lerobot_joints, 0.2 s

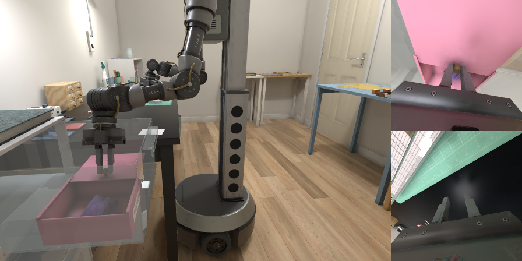R joints -7 9 -17 121 12 -98 -68, 388 -223 823, 24 0 -97, -94 26 -24, 36. L joints 9 16 18 77 50 -79 21, 396 614 759, 0 37 -93, -100 -2 0, 19. Torso joints 834. Base. Camera 165 1217 1074, -6 -95 -32, -100 6 -1
{"right_j1.pos": -7.4, "right_j2.pos": 8.6, "right_j3.pos": -16.8, "right_j4.pos": 120.5, "right_j5.pos": 12.0, "right_j6.pos": -97.6, "right_j7.pos": -68.0, "right_grip.pos": 33, "left_j1.pos": 9.1, "left_j2.pos": 16.3, "left_j3.pos": 18.0, "left_j4.pos": 76.5, "left_j5.pos": 49.9, "left_j6.pos": -79.2, "left_j7.pos": 21.1, "left_grip.pos": 17, "t1.pos": 833.8, "forward.pos": 0.0, "left.pos": 0.0, "turn_left.pos": 0.0}

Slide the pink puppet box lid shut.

{"right_j1.pos": -7.4, "right_j2.pos": 8.7, "right_j3.pos": -16.9, "right_j4.pos": 120.5, "right_j5.pos": 12.0, "right_j6.pos": -97.6, "right_j7.pos": -67.8, "right_grip.pos": 33, "left_j1.pos": 10.3, "left_j2.pos": 16.5, "left_j3.pos": 21.6, "left_j4.pos": 74.5, "left_j5.pos": 46.9, "left_j6.pos": -77.8, "left_j7.pos": 20.3, "left_grip.pos": 10, "t1.pos": 833.8, "forward.pos": 0.1, "left.pos": 0.0, "turn_left.pos": 0.0}
